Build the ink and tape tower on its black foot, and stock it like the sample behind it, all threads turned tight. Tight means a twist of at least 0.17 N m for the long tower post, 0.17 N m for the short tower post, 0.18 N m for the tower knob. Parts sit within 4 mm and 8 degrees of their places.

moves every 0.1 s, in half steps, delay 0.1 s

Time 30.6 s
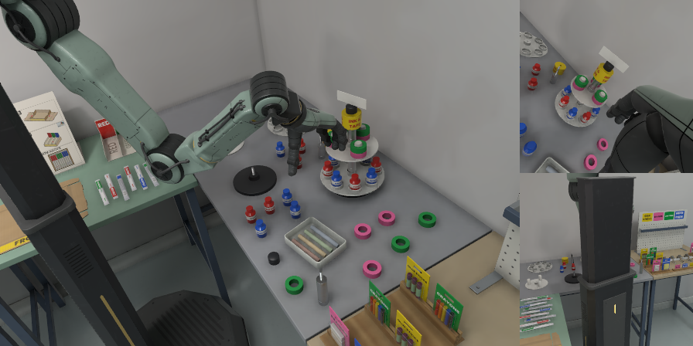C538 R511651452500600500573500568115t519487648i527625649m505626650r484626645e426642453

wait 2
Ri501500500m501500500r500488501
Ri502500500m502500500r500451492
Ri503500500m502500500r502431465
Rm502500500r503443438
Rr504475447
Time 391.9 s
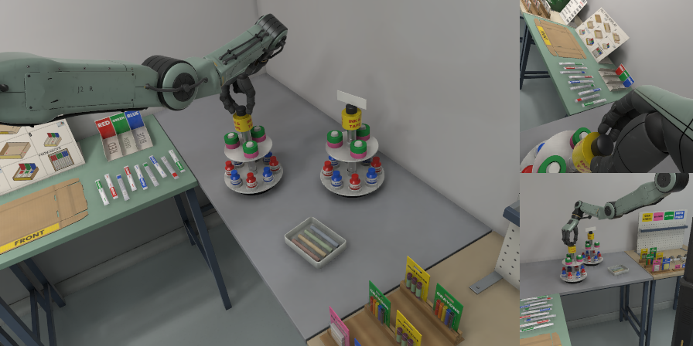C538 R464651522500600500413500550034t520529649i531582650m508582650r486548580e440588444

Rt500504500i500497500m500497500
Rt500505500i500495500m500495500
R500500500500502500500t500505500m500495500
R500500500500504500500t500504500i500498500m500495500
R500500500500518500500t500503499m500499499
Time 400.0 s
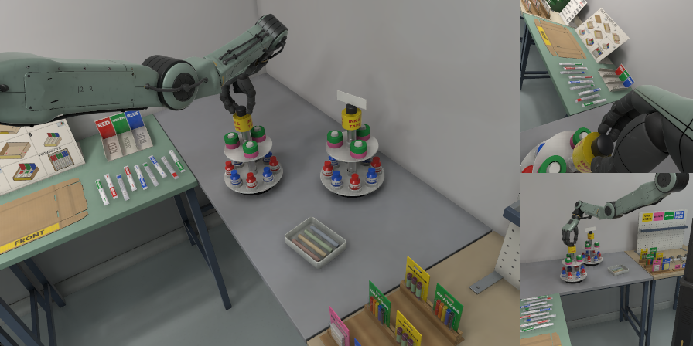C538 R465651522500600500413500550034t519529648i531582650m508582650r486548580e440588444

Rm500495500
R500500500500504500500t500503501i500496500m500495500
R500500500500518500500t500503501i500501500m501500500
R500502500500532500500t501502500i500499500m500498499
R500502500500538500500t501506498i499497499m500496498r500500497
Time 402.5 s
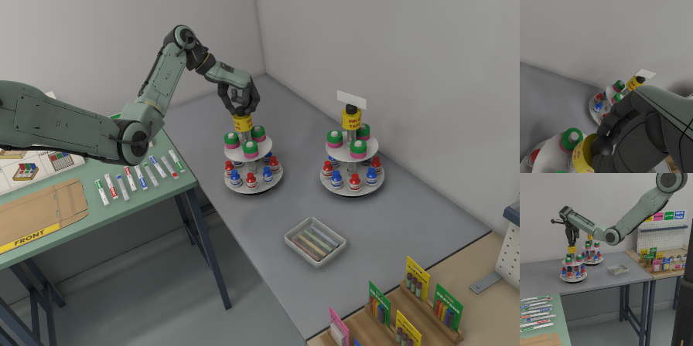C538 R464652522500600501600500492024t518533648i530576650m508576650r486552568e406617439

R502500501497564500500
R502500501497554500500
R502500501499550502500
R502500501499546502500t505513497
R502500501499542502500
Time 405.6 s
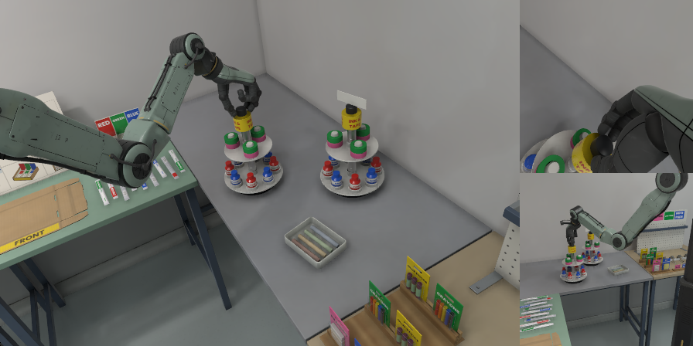C538 R464652522500600499581500559033t519530648i531581649m508582650r487550574e408624429

R502500501502428501500r500498504
R502502501502428501500r500499502
R500500500500430503500t500499500
R500500500500430503500
R502500501500428503500
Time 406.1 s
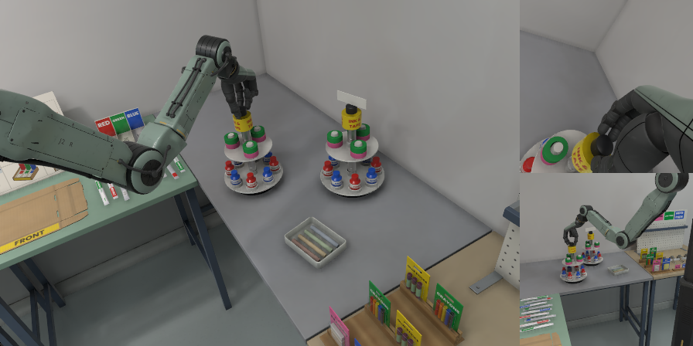C538 R464652522501600499526500597033t519530648i531582649m508582650r487548579e416625424

R502500501500426503500
R500500500500426503500
R500500500500424503500
R500498500499426504500
R500498500498436503500
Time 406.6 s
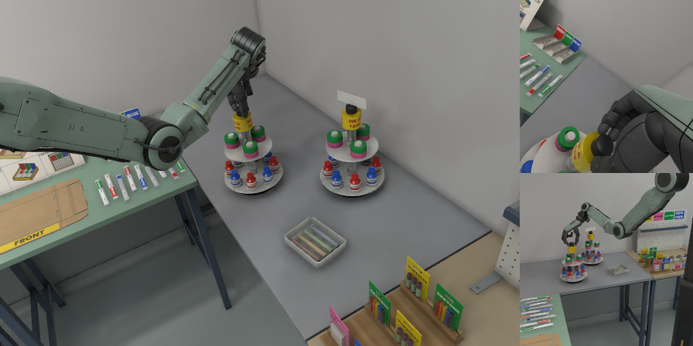C538 R464652522501600500457500590034t519529648i531582649m508582650r487548579e428615430

R501498498499444502500
R498498499500450500500
R500498500500454500500
R500500500500460500500
R500498500500470500500
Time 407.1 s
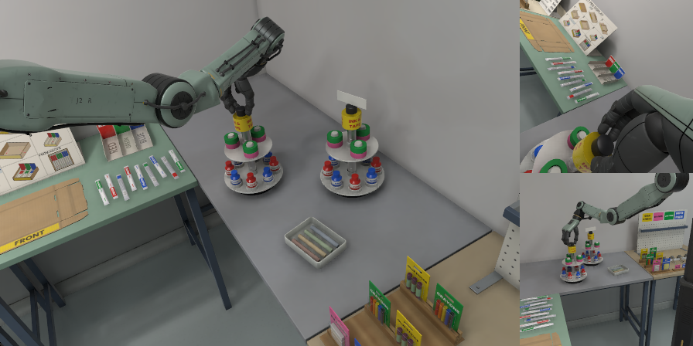C538 R464652522500600500417500555034t519529648i531582649m508582650r487548579e439593442

hold
hold
hold
hold
Rt500501500m500499500
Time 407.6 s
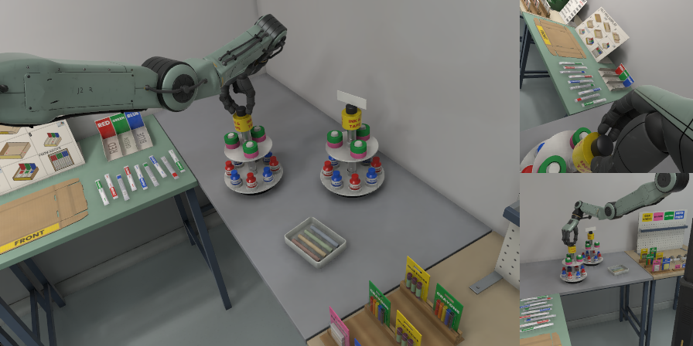C538 R464652522500600500413500550034t519529648i531582649m508582650r487548579e440589444

Rt500504500i500497500m500496500
Rm500496500
R500500500500504500500t500504500m500495500
R500500500500520500500t500499500i500497500m500495500
R500500500500534500500i500497501m500501500
R500500497500540500500t500502499i499501500m500499499
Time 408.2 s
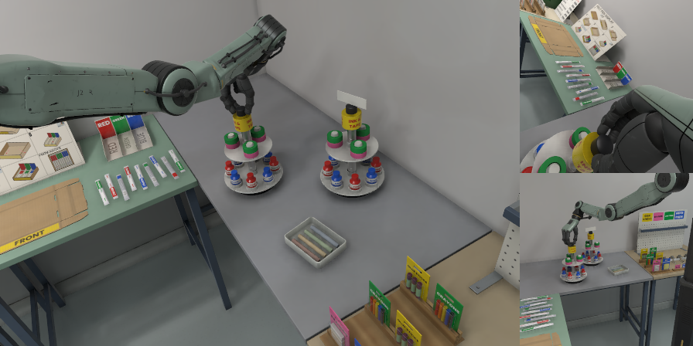C538 R464652522500600500417500556027t519532649i531579649m508578650r487548579e439593442

R501500498500548500500t501508499i499500500m500497499r500500499
R500502500500556500500t501512498i499497499m500494498r500500496
R500502500500560500500t501512498i499495499m500493498
R500502500500566500500t501512497i499494498m499492497r500500496
R499502502500572500500r500500497
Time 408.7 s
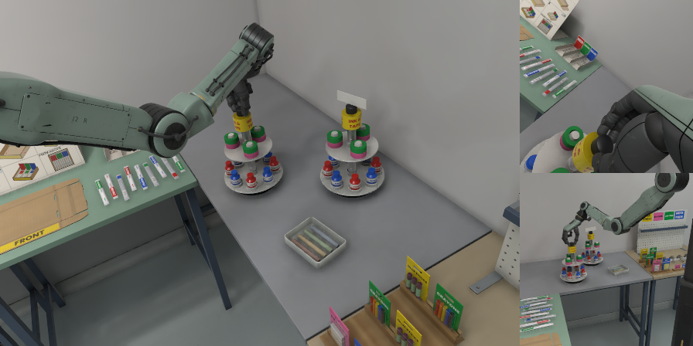C538 R464652522500600499452501588025t520535648i531579650m508578650r487548576e431611432

R499502502500576500500r500500497
R500502500501574498500m500493498r500501497
R500502500501574498500
R499502502500572500500r500501497
R500502503498570499500
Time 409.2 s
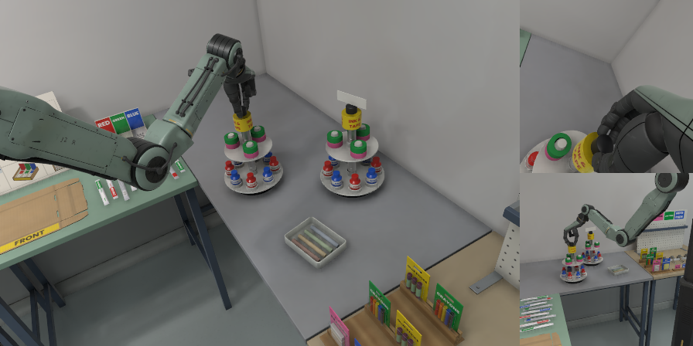C538 R464652522500600500520500598024t520535648i530578649m508577650r487549571e418624424

R502502501498570499500t500512497r500501498
R502502501500572500500
R502502501500572500500r500502499
R502502501498572499500
R502502501498574499500
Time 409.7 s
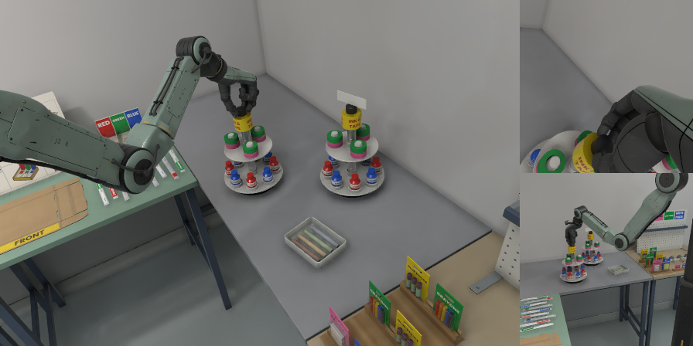C538 R464652522499600501581500558024t519534648i530578649m508577650r487551568e408625428

R502502501498574499500
R502502501498576499500
R502502501497576500500
R503502500497576500500
R503502500497574500500
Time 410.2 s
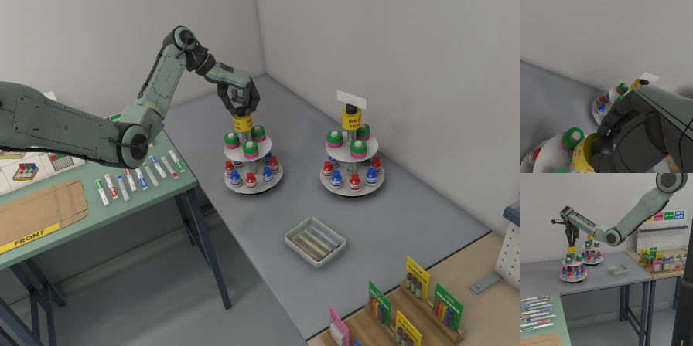C538 R464652522500600501600500498024t519534648i530578649m508577650r487552568e406617439

R503502500497564500500
R501502498499554502500
R501502498499550502500
R501502498499546502500
R501500498499542502500i500497500r500500499
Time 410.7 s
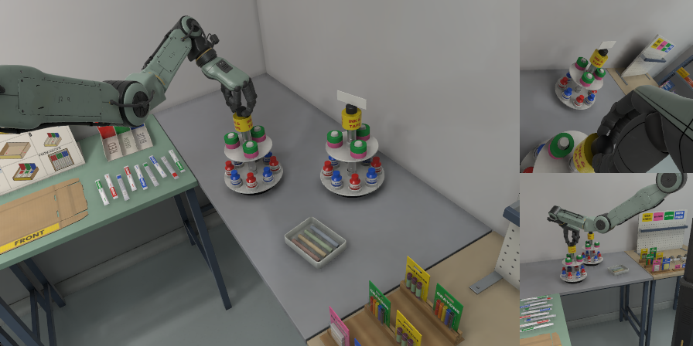C538 R464652522500600501580500440024t518534648i530577649m508577650r487552568e410595456

R501500498499530502500
R502500497499514502500
hold
hold
Rt501507499i500498500m500496499
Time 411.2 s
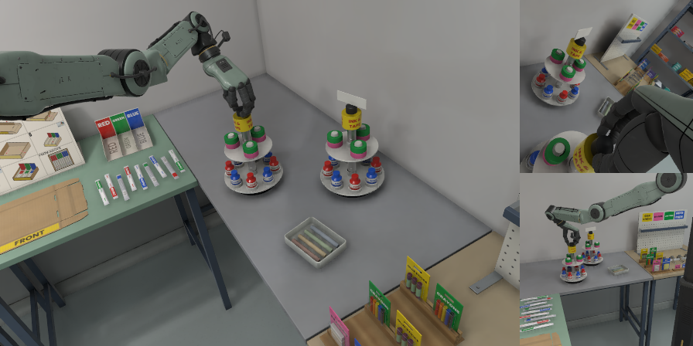C538 R464652522501600500568500426025t518534648i531577650m508577650r487552567e412587460

R501502498499498502500t500501500i500499500m500499500
R501502498499496502500t500499500i500501500m500501500
R501502498499494502500
R501502498499482502500i500502500m500501500
R500502500502468501500t500500499i500502500m500502500
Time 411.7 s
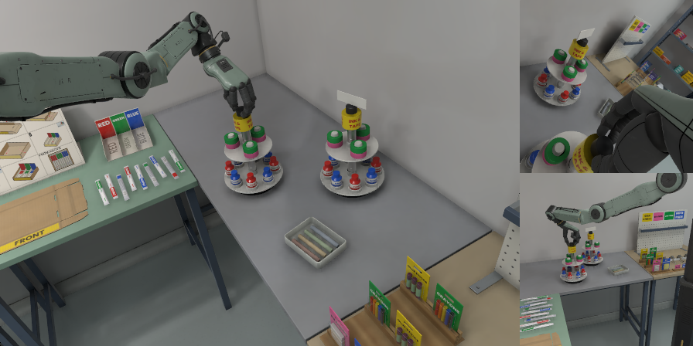C538 R465652522500600500571500429028t518531649i531578650m508578650r487552567e412588460

R498502499502462501500t500498500i500503500m500503500
R498500499500456500500t500498500
R498500499500448500500
R498502499500442500500t501500500i500501500m500502500r500498504
R500502500500436500500r500497507
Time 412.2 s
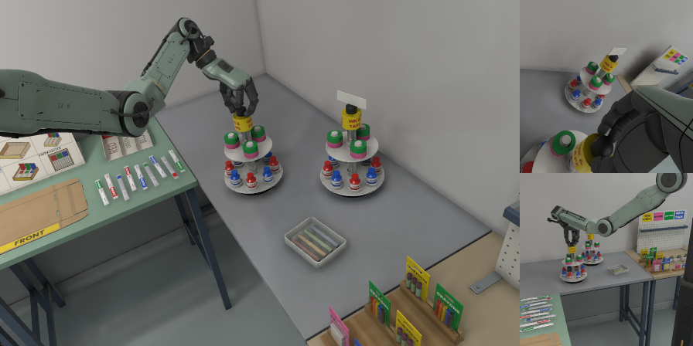C538 R464652522499600500594500465033t518529649i531581650m508581650r487552567e408605450

R500500500500426500500r500498509
R501500498501422498500r500499507
R501500498503422500500r500500505
R500500500502422501500
R500502500502424501500
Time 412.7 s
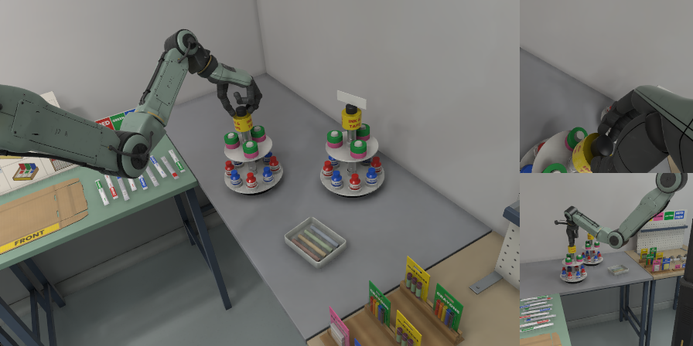C538 R464652522500600500594500534034t519529649i531582650m508582650r487549578e406621434

R502502501502426501500r500500501
R502500501502428501500
R500500500502430501500
R500502500500430503500
R500500500500428503500
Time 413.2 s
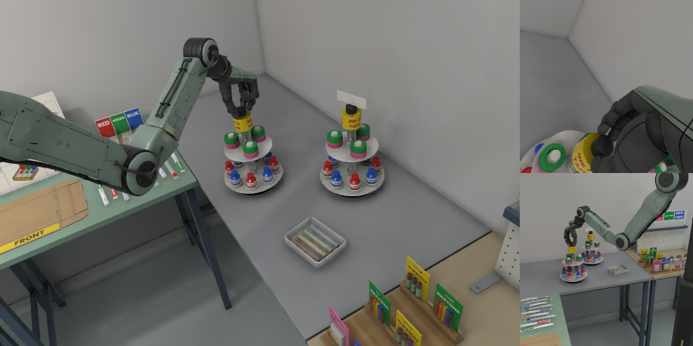C538 R464652522501600500550500586034t519529649i531582650m508582650r487549580e412626425

R502500501500428503500
R502500501500428503500
R502500501500428503500
R501500498500426503500
R500498500500424503500
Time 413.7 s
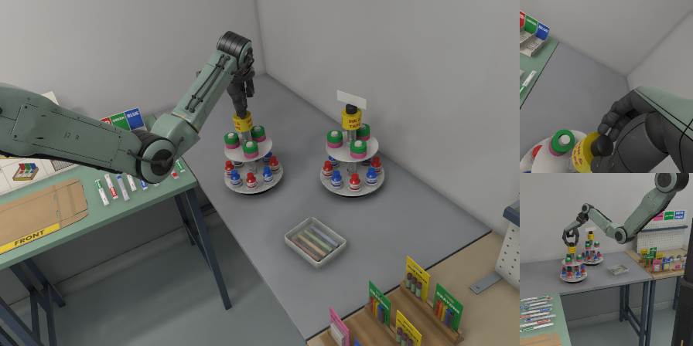C538 R464652522501600500484500599034t519529649i531582650m508582650r487549580e423620427

R500498500500426503500
R500498500499436502500
R501498498499446502500
R500498500499450502500
R500498500500454500500
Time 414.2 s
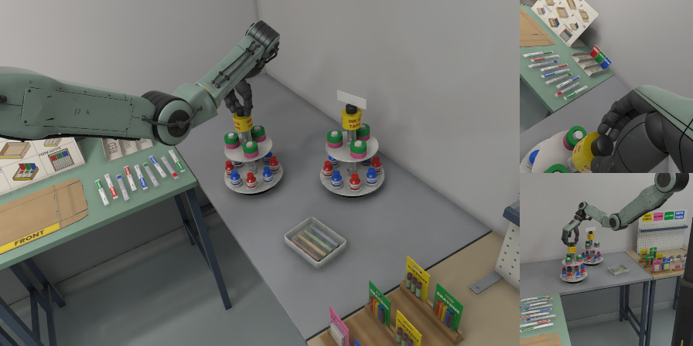C538 R464652522500600500426500568034t519529649i531582650m508582650r487549580e436600439

R500498500500460500500
R498500499500470500500
R500498500500486500500
hold
hold
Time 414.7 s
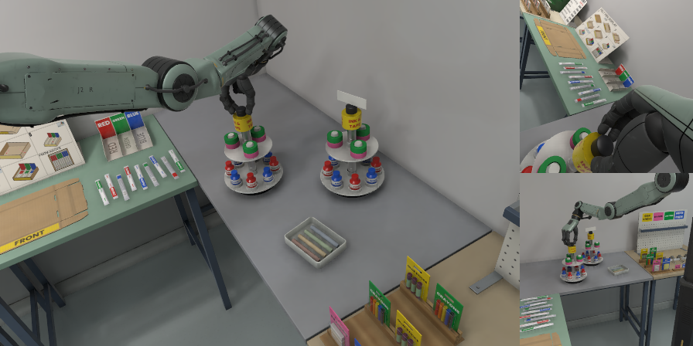C538 R464652522500600500413500550034t519529649i531582650m508582650r487549580e440589444

hold
Rt500503500i500497500m500496500
Rt500505500i500495500m500494500
R500500500500502500500i500495500
R500500500500504500500t500501500i500495500m500494500
R500502500500518500500t500502499i500499499m500498499
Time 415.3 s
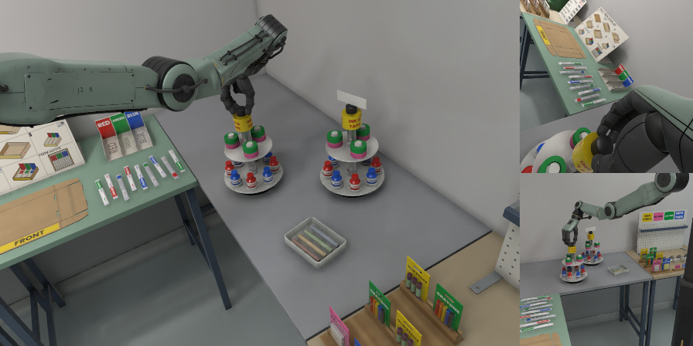C538 R464652522500600500414500550027t519532649i531578650m508578650r487549580e440589444

R500502500500534500500t501508498i499497499m500497498r500500498
R501500498500540500500t502513497i499496498m500495497r500500496
R500500500500548500500t502513497i499495499
R500500500500556500500i499494499m500494498r500500497
R498500499500560500500r500500497
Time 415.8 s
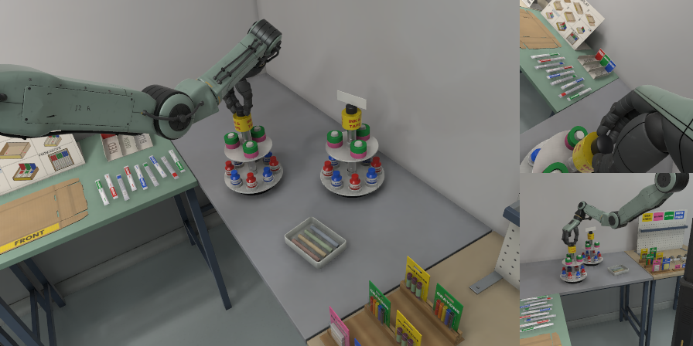C538 R464652522500600500433500574024t519534648i531577650m508577650r487549576e435603437

R497500500500566500500r500500497
R499500502500574500500i499494498r500501497
R500500500501576498500r500501497
R500500500501574498500
R499500502500574500500r500501497
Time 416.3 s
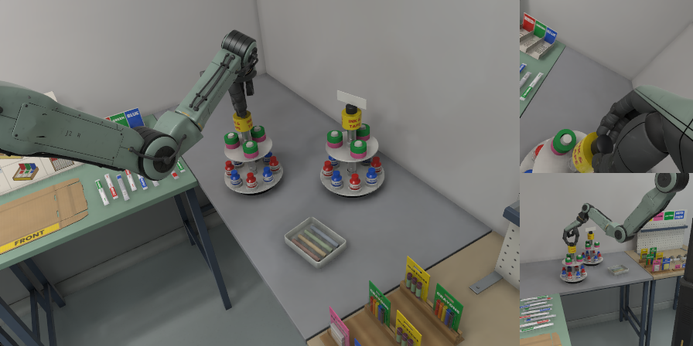C538 R464652522500600500492500600024t519534648i531577650m508577650r487550571e423620426

R499500502498572499500
R500500500498570499500
R499500502500570500500r500501498
R499502502500572500500
R500500500498572499500
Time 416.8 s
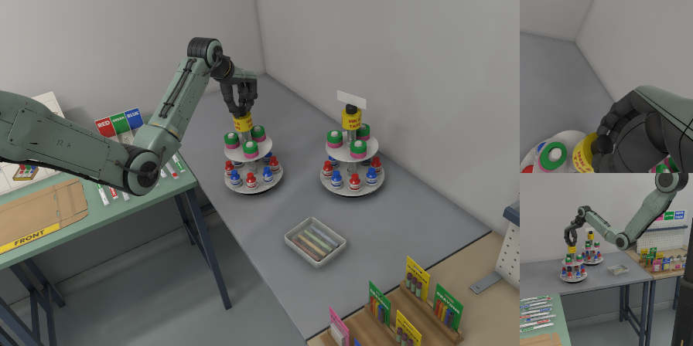C538 R464652522499600500557500582024t519534648i531577650m508577650r487551568e412626424

R502500501498572499500
R500502503498574499500
R500500500498574499500
R500500500498576499500
R502500501497576500500
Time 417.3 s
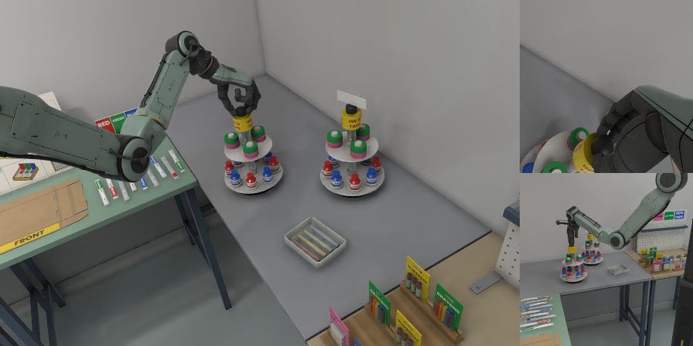C538 R464652522500600501598500520024t519534648i531576650m508576650r487551567e406620436

R502500501497576500500
R500500500498572499500
R500500500498562499500
R500500500499554502500
R501500498499550502500
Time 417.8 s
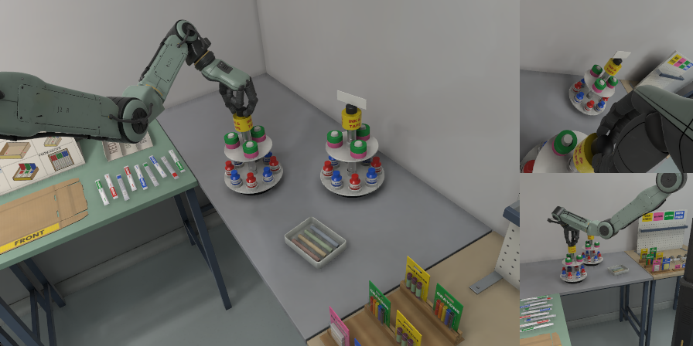C538 R464652522501600500590499456024t519534648i531576650m508577650r487551567e408603452

R501500498499546502500
R501500498499540502500
R501500498500530500500
R501500498500516500500
hold
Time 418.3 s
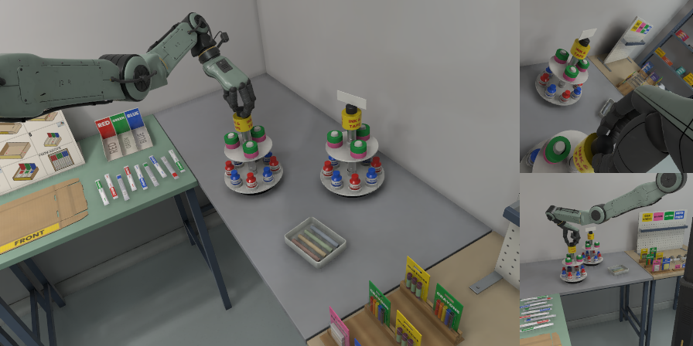C538 R464652522500600500569500428024t519534648i531576650m508576650r487551567e412588460

hold
Rt502511498i499496499
R501500498500498500500t501504499i500498499m500498499
R501500498500496500500t500499500i500501500m500501500
R501500498500494500500
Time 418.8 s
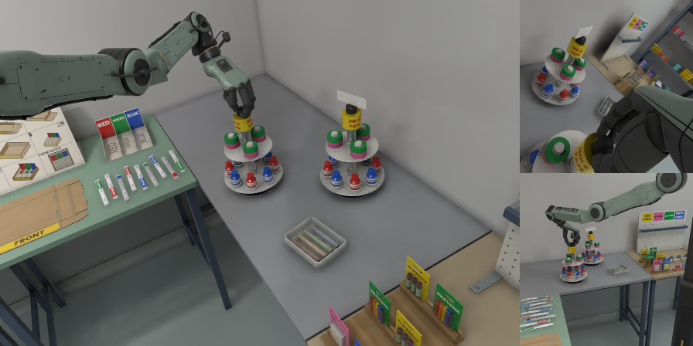C538 R464652522500600500568500427025t519533648i531576649m508576650r487551567e412587460

R500500500500482500500i500501500m500501500
R500500500500468500500t500500499i500501500m500501500
R500500500500462500500t500498500i500503500m500503500
R500500500500456500500
R498500499500448500500
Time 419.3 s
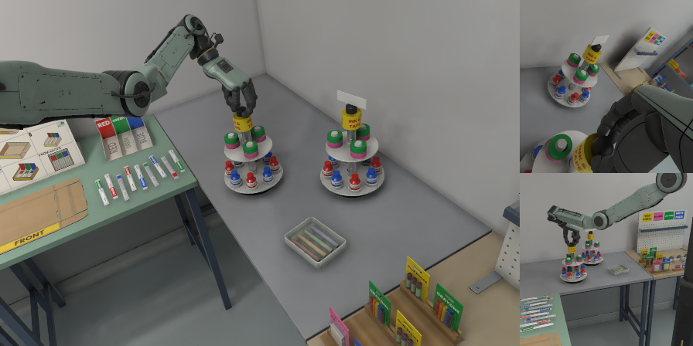C538 R464652522500600500582500443030t519530648i531579649m508579650r487551567e410598455

R498502499500442500500i500502500m500502500r500499504
R500500500501436498500t500501500m500502500r500498506
R500500500503428500500r500499507
R500502500502422501500r500499507
R501502498500422500500r500499506
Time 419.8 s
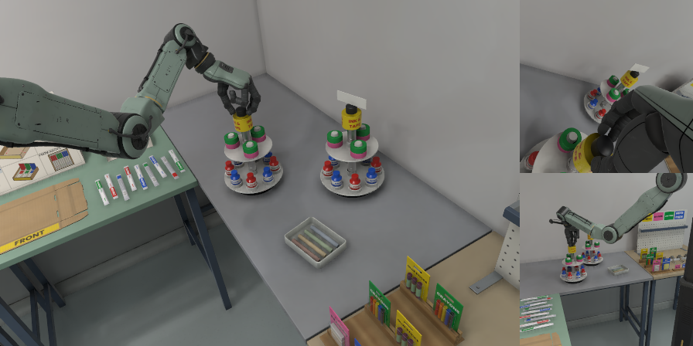C538 R464652522500600500600500505033t519530648i531582650m508582650r487550574e406619437

R500500500500424500500r500499504
R502500501502424501500
R502500501502426501500r500500501
R500500500502428501500
R500500500502428501500
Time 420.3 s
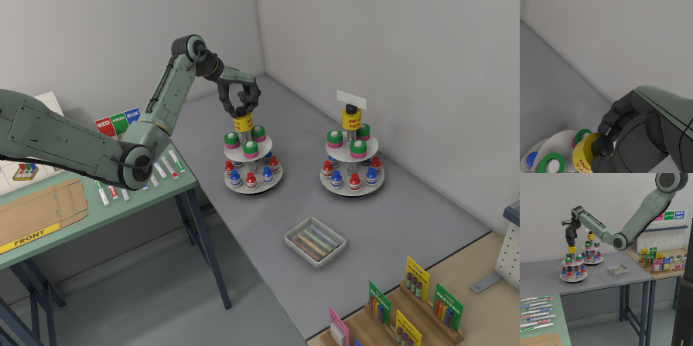C538 R464652522501600499576500565033t519530648i531582650m508582650r487549579e409625427

R502502501500428503500
R502500501500430503500
R502500501500430503500
R500500500500428503500
R500500500500426503500
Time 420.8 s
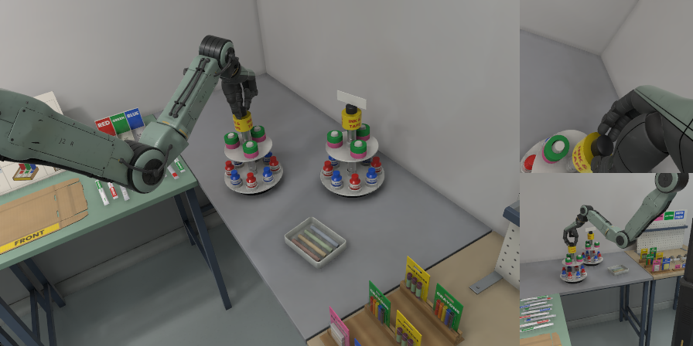C538 R464652522501600499519500598033t519530648i531582650m508582650r487549579e418624425

R503500500500426503500
R502500501500426503500
R500498500500426503500
R500498500500434503500
R501498498499446502500
